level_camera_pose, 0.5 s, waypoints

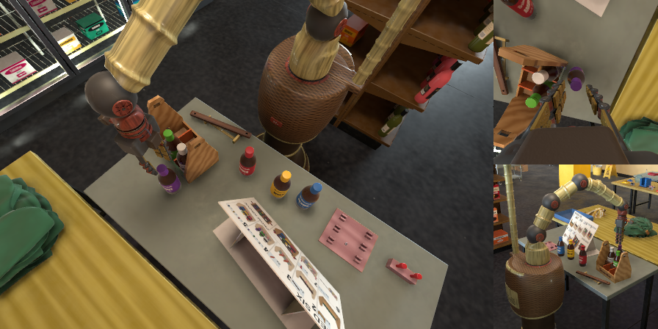R -225 601 298, 0 100 1, -33 1 -94, 46. Base. Camera 812, 6 89 44, 100 -6 0
R444650324500600501467501406046 B500500500

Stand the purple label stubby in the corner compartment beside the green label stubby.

R443661325500600501467501406046
